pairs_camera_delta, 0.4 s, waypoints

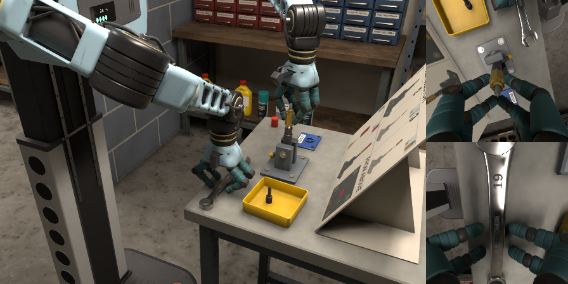R 24 111 958, 1 86 51, 90 22 -39, 29, tips 19 -23 109, 19 22 109, -19 23 109, -19 -23 109. L 195 -65 956, 0 86 51, -65 -38 66, 14, tips 19 15 131, 19 -15 131, -19 -5 128, -19 7 128. Base. Camera 575, -1 -86 -51

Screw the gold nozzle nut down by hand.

R: position x=+0 y=+0 z=+0 grip=+1 thumb thumb_x=+0 thumb_y=+0 thumb_z=+1 index index_x=+0 index_y=+1 index_z=+0 middle middle_x=+0 middle_y=+0 middle_z=+0 ring ring_x=+0 ring_y=+0 ring_z=+0 | L: position x=+1 y=+0 z=-2 rotation rx=+0.1 ry=+4.4 rz=+2.1 grip=-13 thumb thumb_x=+0 thumb_y=-11 thumb_z=-4 index index_x=-1 index_y=+16 index_z=-7 middle middle_x=+0 middle_y=+7 middle_z=-4 ring ring_x=+0 ring_y=-7 ring_z=-3 | base forward=+0 left=+0 turn_left=+0.0
